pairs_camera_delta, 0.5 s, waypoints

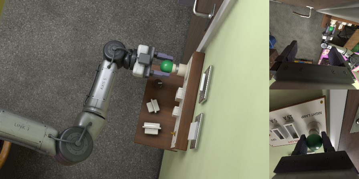R 104 -72 1220, 98 22 -3, 22 -97 14, 44. L 136 -265 939, 1 17 99, -21 96 -17, 94. Camera 1393, -1 -17 -99

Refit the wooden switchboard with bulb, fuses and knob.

R: position x=+0 y=+0 z=+0 rotation rx=+56.5 ry=+12.1 rz=-1.8 grip=-3 | L: position x=+0 y=+0 z=+0
